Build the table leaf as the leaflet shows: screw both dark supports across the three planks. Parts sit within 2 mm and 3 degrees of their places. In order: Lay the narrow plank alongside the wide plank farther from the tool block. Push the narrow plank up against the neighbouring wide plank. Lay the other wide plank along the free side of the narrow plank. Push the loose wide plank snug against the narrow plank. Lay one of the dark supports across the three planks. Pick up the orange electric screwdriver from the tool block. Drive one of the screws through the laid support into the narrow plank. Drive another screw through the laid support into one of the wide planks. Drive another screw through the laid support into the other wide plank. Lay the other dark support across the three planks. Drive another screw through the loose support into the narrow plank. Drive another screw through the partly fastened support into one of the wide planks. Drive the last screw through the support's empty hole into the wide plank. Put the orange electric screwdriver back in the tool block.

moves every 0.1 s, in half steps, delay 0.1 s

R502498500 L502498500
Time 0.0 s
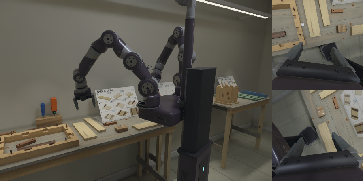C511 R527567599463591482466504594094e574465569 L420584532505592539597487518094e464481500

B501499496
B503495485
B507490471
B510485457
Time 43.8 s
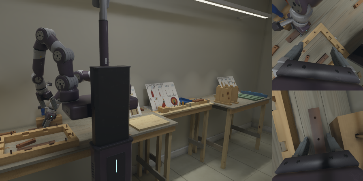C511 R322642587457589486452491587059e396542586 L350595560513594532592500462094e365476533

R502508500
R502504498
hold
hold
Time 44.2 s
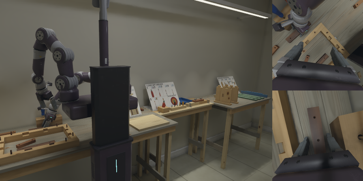C511 R322644587457589486452491587059e396545586 L350595560513594532592500462094e365476533

hold
R502498500502500500460
R502498500502500500460
R504498500500500500460
R504500500500500500490
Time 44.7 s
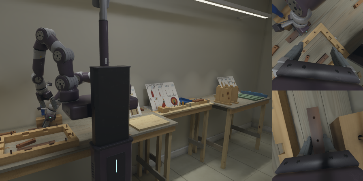C511 R321644587457589487452490587037e396545586 L350595560513594532592500462094e365476533

R504500500500500500490
R504500500500500500490
R502494500
R502486500
R504470500
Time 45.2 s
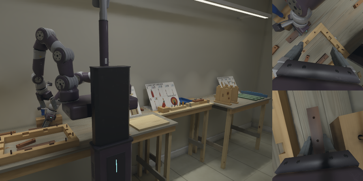C511 R322644587458590486452491587037e396545586 L350595560513594532592500462094e365476533

R506456498
R514444502500504500500
R528436507500506500500
R550438511498510500500
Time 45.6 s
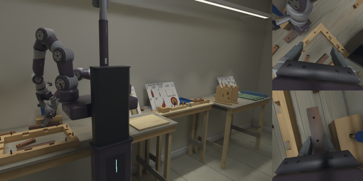C511 R323636588457589487453490588037e397536586 L350595560513594532592500462094e365476533

R570446517498514500500
R590456524498518500500
R603464526500520498500
R613472528500520498500
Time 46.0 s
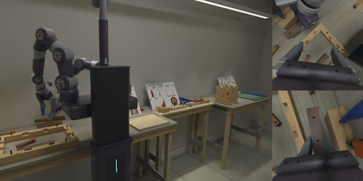C511 R335624591455589490463491592037e403517588 L350595560513594532592500462094e365476533

R615478526500518498500
R615482528498518498500
R613482528498518498500
R611484528500518498500
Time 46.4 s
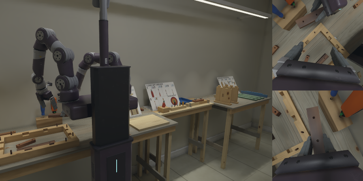C511 R359619598454589496476491597037e421509589 L350595560513594532592500462094e365476533

R611486528500516498500
R611484528498516498500
R611484528498516498500
R611484530500518498500e570474501
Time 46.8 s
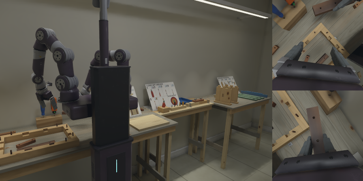C511 R382615604454589501488492599037e440504589 L350595560513594532592500462094e365476533

R609484530500518498500e556466507 Le500498502
R607484528498516498500
R609484530498516500500
R609484530500518500500 L500498500
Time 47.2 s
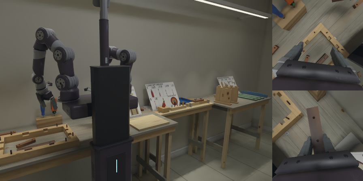C511 R406612611454589506501493600037e454497590 L350595560513594532592500462094e365476533

R609484530500518498500
R609484532500518498500
R609484530498518498500
R605486532498518498500
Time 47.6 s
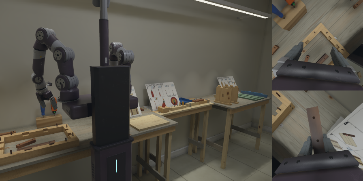C511 R430608618455588512514494599037e464490595 L350595560513594532592500462094e365476533

R603488538500522498500
R603494540500524498500
R601502538498526498500
R597512534498524498500
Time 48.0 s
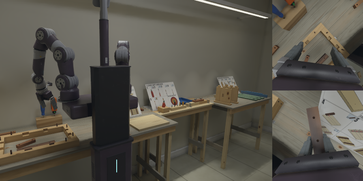C511 R452605626457588518529495596037e477487601 L350594560513594532592500462094e365476533

R596524524498522498500
R592534508498522498500
R588540492498524498500
R584538482500526498500
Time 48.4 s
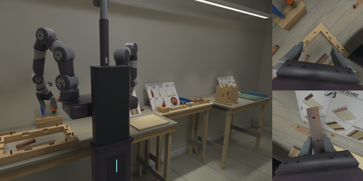C511 R473610631460589523544497590037e491491606 L350594561513594532592500462094e365476533

R582534478498532498500
R581532476496536498500
R579530476496538498500
R574530477498538498500
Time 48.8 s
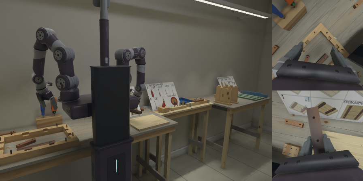C511 R491618627466589531564498577037e505499603 L350594560513594532592500462094e365476533

R570532479498534498500
R558536481498528500500
R544540487498522500500
R528540491498514498500
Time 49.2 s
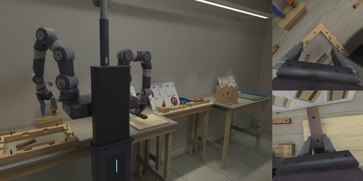C511 R505626622474589537580499559037e515506597 L350594560513594532592500462094e365476533

R514536496498508498500
R504528498
R500520498
R500510498
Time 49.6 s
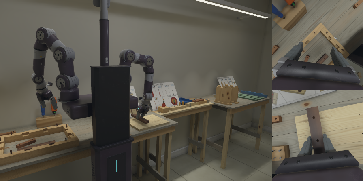C511 R509634621477590538584499554037e518513596 L350594560513594532592500462094e365476533

hold
R500498500
hold
hold
hold
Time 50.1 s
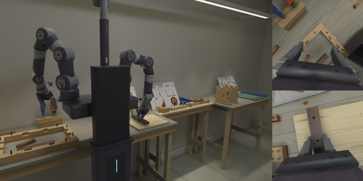C511 R509635621477590538585499553037e518515596 L350594560513594532592500462094e365476533

hold
R496500500
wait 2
R500498498
hold
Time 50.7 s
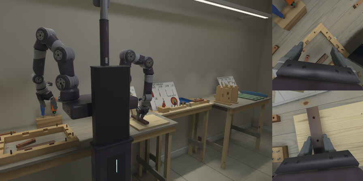C511 R509636621477590538584499554037e518515597 L350594560513594532592500462094e365476533

hold
R502500498
R504502498
R506502498
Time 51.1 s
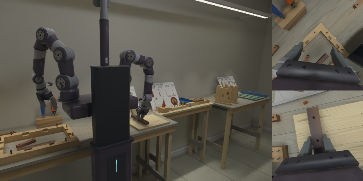C511 R509636621477590538585499553037e518515596 L350594560513594532592500462094e365476533

R506502496498500498500
hold
hold
hold
R494500496
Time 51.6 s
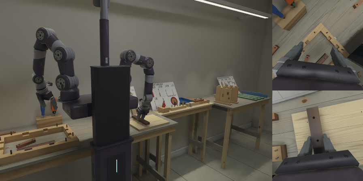C511 R510636620478590537585499553037e519516596 L350594560513594532592500462094e365476533

R486502492
R478504488
R472506483502498502500
R474508483
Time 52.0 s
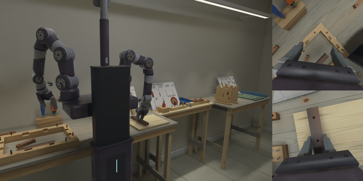C511 R508637619478590537585499553037e517516595 L350594560513594532592500462094e365476533

R480508488
R490508494e504508504
R496508498e510508506
R500506500e506506504
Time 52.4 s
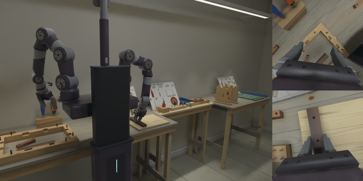C511 R504639616477590537584499554037e517518594 L350594560513594532592500462094e365476533

R500502500e500504502
R500502500500500500500e500504502
Re500502502
hold
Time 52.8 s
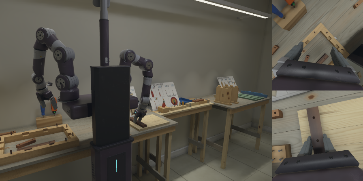C511 R504640616477590538584499554037e517519595 L350594560513594532592500462094e365476533

hold
R500498500
hold
hold
hold
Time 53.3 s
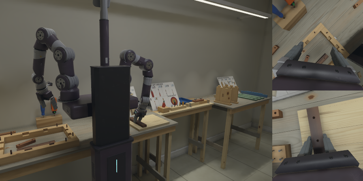C511 R504640616477590537584499554037e517519595 L350594560513594532592500462094e365476533

hold
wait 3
R500498500500500500518
hold
hold
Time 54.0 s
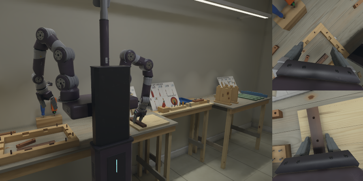C511 R504640616477590537584499554055e517519595 L350594560513594532592500462094e365476533

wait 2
R498492500
R498482498
R498468498
R500458500
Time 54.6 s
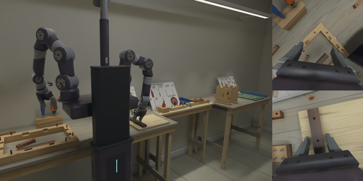C511 R504638616477590537584499554055e517517594 L350594560513594532592500462094e365476533

R500464500
R500476500
R500488500
hold
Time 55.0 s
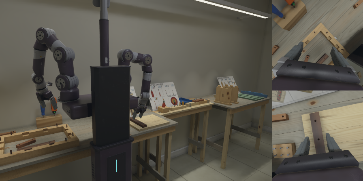C511 R504631616477590537584499554055e515510594 L350594560513594532592500462094e365476533

hold
R498498500 L500498500
R498488500e500488502 L500488500e500490500
R500472500e500472500 L498472500e500474500
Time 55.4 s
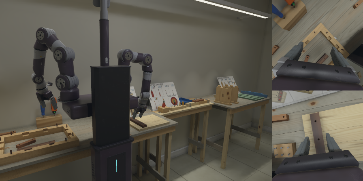C511 R504630616477590537584499554055e515509594 L350594560513594532592500462094e365476533

R500458500e498458500 L498458498e502460498
R500448500e498450500 L500450498e506452498
R500448500e498448500 L500448500e504450498
R500452500e500454500 L500452500e500454500
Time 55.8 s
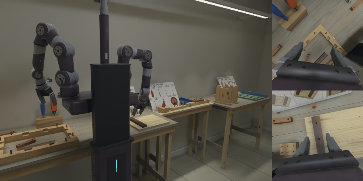C511 R504622616477590537584499554055e515501593 L350586560513594532592500462094e366468533

R500458500e502460500 L500460500e496458502
R500470500e504472502 L500470500e490468504
Re504488502
hold
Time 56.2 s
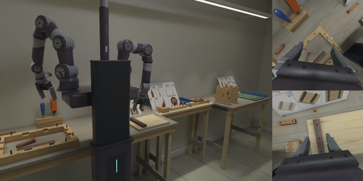C511 R504613616477590537584499554055e515492594 L350577560513594532592500462094e365458533

hold
hold
hold
L496500510498504502481
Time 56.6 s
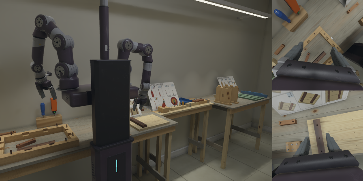C511 R504613616477590537584499554055e515492594 L350577560513594532592500462094e365458533

L491500526496508504500
L487500548494514506500
L481502568494520510500
L474502586492528512500
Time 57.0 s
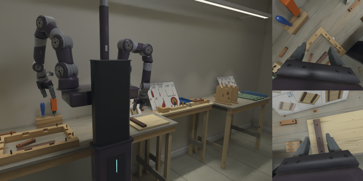C511 R504613616477590537584499554055e515492594 L348577568512595527589502454075e364458538

L472502599490532514500
L470502605490532516500
L470502605490532516500
R500498498 L470500605490534514500
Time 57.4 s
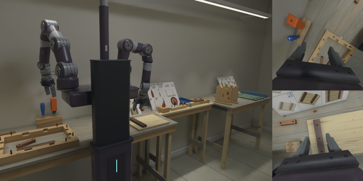C511 R504613617477590537584499554055e515492594 L342578589507598516575505435075e363461553

L470502601490532514500
L472510589492528514500
L474520578494522512500
L479526556496516508500
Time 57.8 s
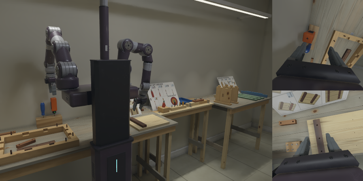C511 R504613617477590537584499554055e515492594 L336580610500600506558505419075e362469567

L485528536498510504500
L492522516500504502500
L496516504
L498508498
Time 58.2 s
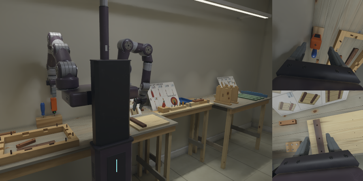C511 R504613617477590537584499554055e515492594 L333585617498600504553505415075e360477575

hold
hold
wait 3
L498500496
hold
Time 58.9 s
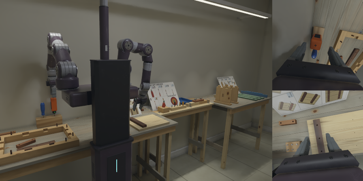C511 R504613617477590537584499554055e515492594 L333586617498600505553505416075e360478575

hold
L498498498
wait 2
L500506498
L500516500
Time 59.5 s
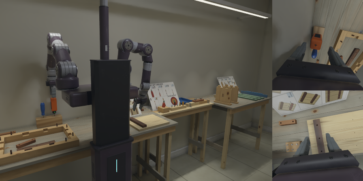C511 R504613617477590537584499554055e515492594 L332586617498600505553505416075e360478575

L498530502
L498544502
L498554500500500502500
L500558498
